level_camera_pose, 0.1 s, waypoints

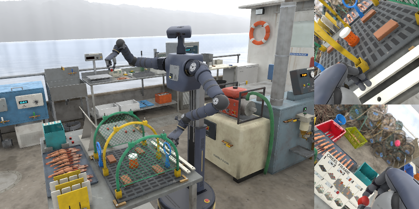R -371 255 1829, 0 100 0, -81 0 -58, 5, tips 15 33 124, 15 61 125, 7 45 64, -10 42 57, -22 41 52. L 86 759 1461, 1 100 0, 88 -1 47, 40, tips 15 -20 124, 24 -74 125, 6 -74 125, -10 -40 66, -21 -39 59. Base. Camera 829, -1 29 96, 100 3 0
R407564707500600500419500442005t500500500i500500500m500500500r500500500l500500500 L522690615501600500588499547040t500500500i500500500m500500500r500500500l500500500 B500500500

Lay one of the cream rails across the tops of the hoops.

R407564707500600500418500442000t500508498i501492498r500499501l501499501 L521693615501600500588499547033t500496500i500502500m500502500r500499499l500499500
